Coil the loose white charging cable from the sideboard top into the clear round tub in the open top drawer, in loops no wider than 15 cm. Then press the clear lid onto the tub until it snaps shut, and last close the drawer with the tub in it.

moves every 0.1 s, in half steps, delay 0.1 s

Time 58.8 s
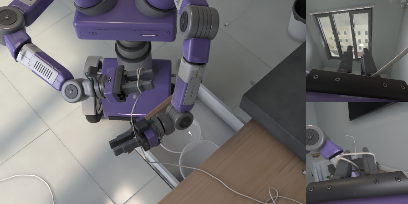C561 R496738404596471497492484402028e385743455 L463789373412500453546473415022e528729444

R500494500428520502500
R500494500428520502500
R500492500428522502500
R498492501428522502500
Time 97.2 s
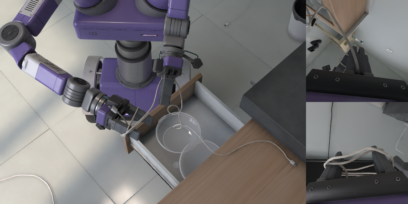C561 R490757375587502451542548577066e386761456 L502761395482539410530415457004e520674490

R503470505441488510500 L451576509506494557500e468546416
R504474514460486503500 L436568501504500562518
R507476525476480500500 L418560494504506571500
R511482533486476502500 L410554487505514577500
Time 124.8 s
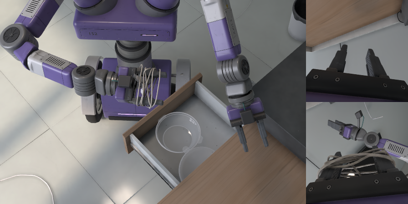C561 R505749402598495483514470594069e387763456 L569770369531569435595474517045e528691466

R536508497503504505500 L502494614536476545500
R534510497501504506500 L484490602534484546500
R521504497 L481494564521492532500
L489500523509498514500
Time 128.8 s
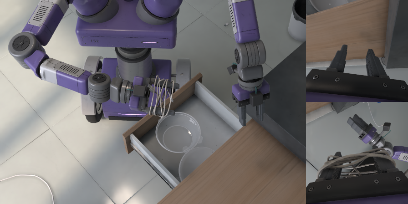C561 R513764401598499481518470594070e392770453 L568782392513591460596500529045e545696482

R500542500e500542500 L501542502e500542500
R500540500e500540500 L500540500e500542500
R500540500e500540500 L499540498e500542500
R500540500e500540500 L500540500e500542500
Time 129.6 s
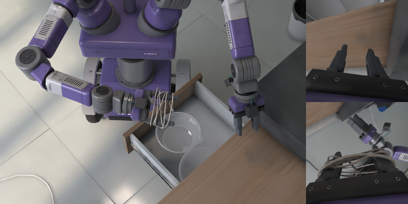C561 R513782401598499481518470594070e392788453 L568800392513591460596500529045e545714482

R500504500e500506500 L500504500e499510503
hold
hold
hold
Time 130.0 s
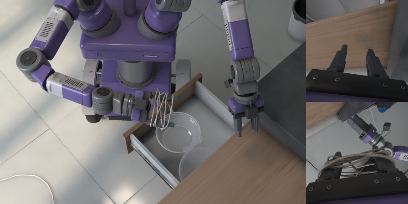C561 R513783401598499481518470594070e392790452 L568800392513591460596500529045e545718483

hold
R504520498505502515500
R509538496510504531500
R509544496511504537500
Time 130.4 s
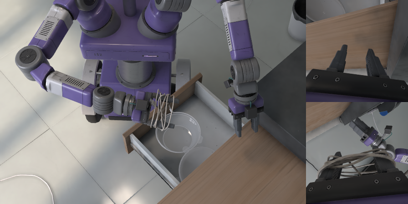C561 R513786401598507480521469593070e392787452 L568801392513591460596500529045e545718483

R507546497510504535500
R505546496508506536500
R505546496509506538500
R505544496509506538500
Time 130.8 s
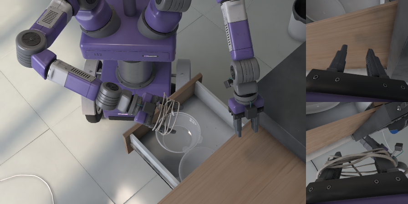C561 R515795400592534478533471590070e397766451 L568801392513591460596500529045e545718483

R503546497508506536500
R500546500508506536500
R497544503506506537500
R497544503506504537500
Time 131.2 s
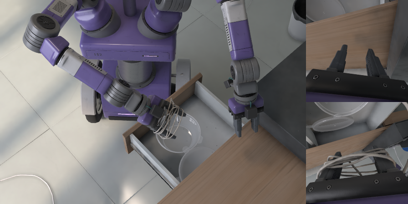C561 R515805400578558477543475587070e409749453 L568801392513591460596500529045e545718483

R497544503506506537500
R495546504506506537500
R495540504505506535500
R496524502504504522500
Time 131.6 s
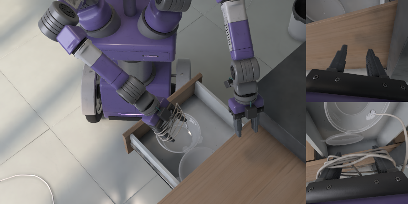C561 R514815401559577477552485584070e424739456 L568801392513591460596500529045e545718483

R500508500
hold
R500500500
hold
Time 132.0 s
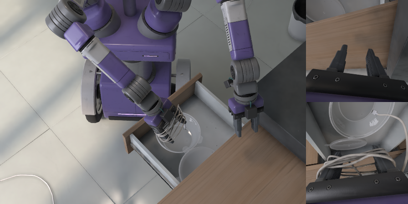C561 R514817401554581477554487583070e430738457 L568801392513591460596500529045e545718483

hold
R501514506510522508500
R501528513520546515500e569476525
R505530515522556519500e585478531
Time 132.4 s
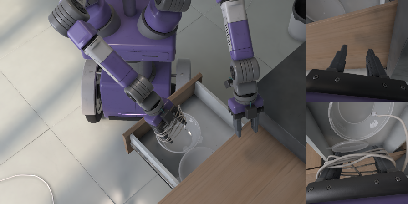C561 R514819401548584476563486576070e433737458 L568801392513591460596500529045e545718483

R500532515522558519500e586488529
R500532515522558519500
R501532517523560516500
R500528515522566510500
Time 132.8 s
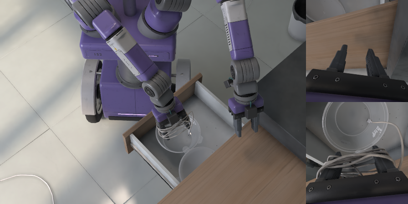C561 R514825405526593475590486541070e450734464 L568801392513591460596500529045e545717483

R500524513521572502500
R501522511520578495500
R503522512519580493500
R503522512518580492500
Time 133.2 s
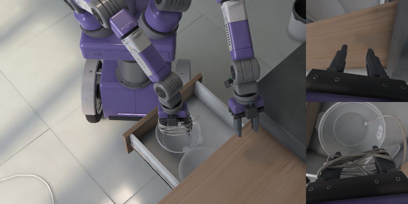C561 R515831407513597480598484486070e462737468 L568801392513591460596500529045e545718483

R503522512518580492500
R501520511519580493500
R503520512517580494500
R502522508515580493500
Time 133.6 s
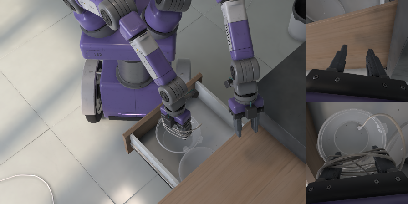C561 R515835410508599488572486432070e469742469 L568801392513591460596500529045e545718483

R501524506510582493500
R497524503509582496500
R500524504507582497500
R499526503507582497500
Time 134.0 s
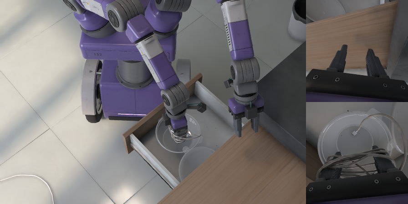C561 R515840411505600492520491403070e474746470 L568801392513591460596500529045e545718483

R499524503507582497500
R499526503507582497500
R499526503507578497500
R499530503505558497500
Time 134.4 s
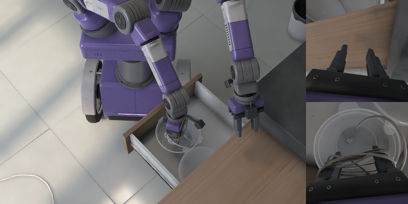C561 R515846412503600495461496408070e478751471 L568801392513591460596500529045e545718483

R498530501502536499500
R500520500500518500500
hold
R500500500
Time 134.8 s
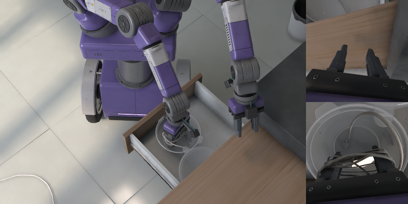C561 R515851412503600496440498420070e480756471 L568801392513591460596500529045e545718483

hold
R500500500500500500489
hold
R500502500500500500490
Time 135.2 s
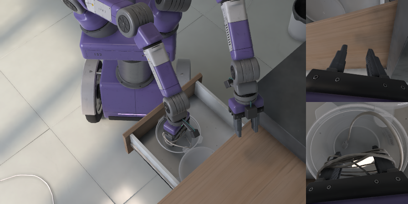C561 R515851412503600496440498420070e480756471 L568801392513591460596500529045e545718483

hold
R500504500
R500502500500500500490
R500502500500500500490
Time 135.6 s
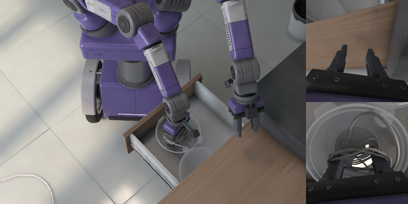C561 R515851412503600496440498420060e480756471 L568801392513591460596500529045e545718483

R500502500500500500490
hold
R500496500500500500490
R500488500500500500476
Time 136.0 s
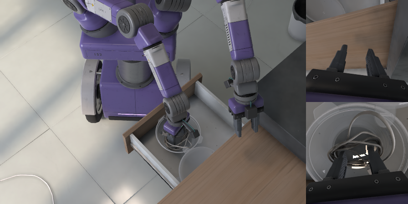C561 R515851412503600496440498420050e480756471 L568801392513591460596500529045e545718483

R500478500
R500470500
R500466500
R500466500
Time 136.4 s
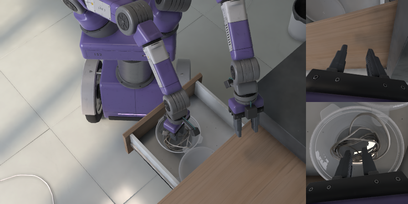C561 R515846412503600496440498420026e480754472 L568801392513591460596500529045e545718483

R500466500
R500464500
R500464500
R500464500
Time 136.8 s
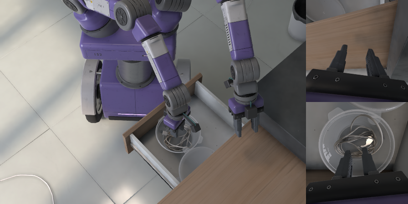C561 R515839412503600496440498420026e479750473 L568801392513591460596500529045e545718483

R500474500
R500488500
hold
R500500500
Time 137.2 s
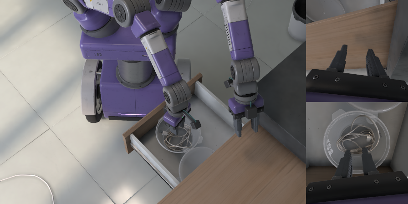C561 R515834412503600496440498420026e478747474 L568801392513591460596500529045e545718483

R500500500500500500497
R498494486496500495500
R491484462490500492500
R487482449486500489500
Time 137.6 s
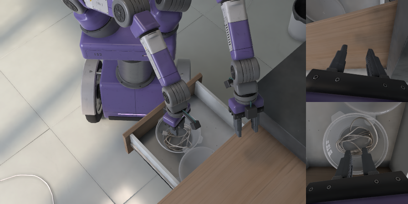C561 R514833410505600494440498420023e478746474 L568801392513591460596500529045e545718483

R490490445486500489500
R493500452490500492500
R496510462492500493500
R498518477
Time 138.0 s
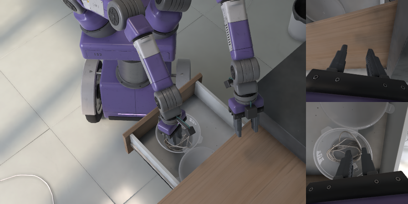C561 R513832399512598485440495420023e474746470 L568801392513591460596500529045e545718483

R499526489
R502522504
R505512515500500500484
R506504523
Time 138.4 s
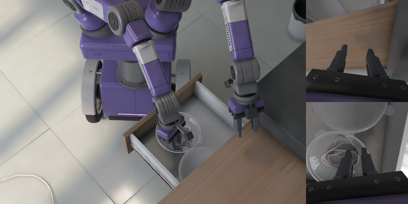C561 R512836398513598484440495420023e474749468 L568801392513591460596500529045e545718483

R505502524
R502506519
R502510514
R499516507
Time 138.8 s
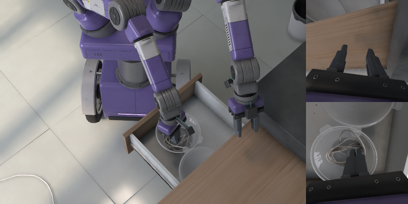C561 R513838402513598484440495420003e475746471 L568801392513591460596500529045e545718483

R497520503
R496526502
R497528499500500500514
R497522499
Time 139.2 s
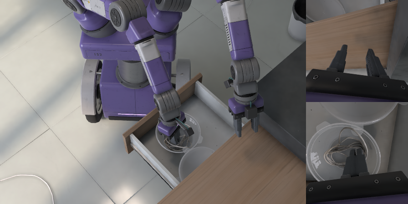C561 R513842403513598484440495420003e475748471 L568801392513591460596500529045e545718483

R499510498
hold
hold
hold
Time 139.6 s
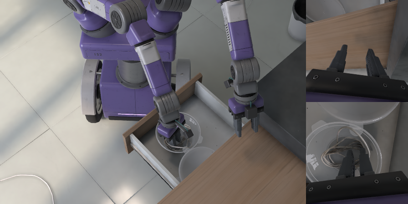C561 R513844403513598484440495420017e476749470 L568801392513591460596500529045e545718483

hold
R501490502
R500474504
R497460512498498501500
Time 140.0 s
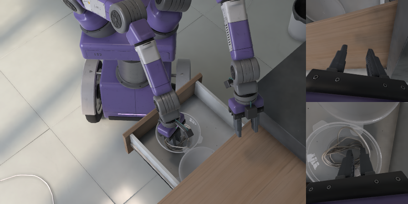C561 R513843403513598484440495420017e476749470 L568801392513591460596500529045e545718483

R492450521501496502500
R488446527502492504500
R486442531502490504500
R483442534502490504500
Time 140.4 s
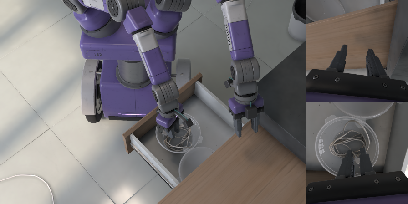C561 R511832408512598485443494418017e474740475 L568801392513591460596500529045e545718483

R484440536502490504500
R488456526502492504500
R496480511
hold
